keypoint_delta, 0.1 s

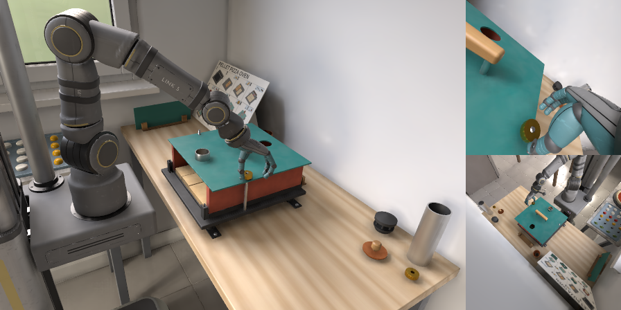R 73 440 709, -1 100 0, 99 1 16, 50, tips 5 6 104, 18 68 105, 3 69 105. Base. Camera 601, 2 48 88, 100 -4 0

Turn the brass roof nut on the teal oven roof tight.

R499500513496500499504500501t507497501i500500500m500500500 B500500500
